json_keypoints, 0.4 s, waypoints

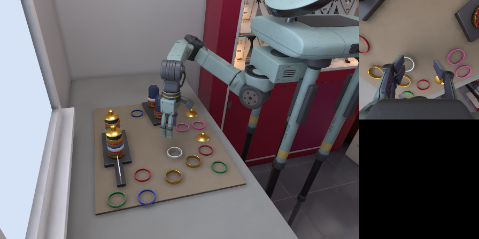R 622 76 98, 0 0 -100, -55 -84 1, 69. Base. Camera 811 860 691, -23 -79 -56, -97 25 4
{"arm": {"points": [622.2, 76.7, 217.7, 646.0, 113.5, 97.4, 597.2, 38.9, 98.0]}, "base": [0.0, 0.0, 0.000]}

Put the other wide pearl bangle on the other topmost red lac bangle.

{"arm": {"points": [617.7, 133.0, 171.7, 641.8, 170.4, 51.7, 593.1, 95.8, 51.7]}}
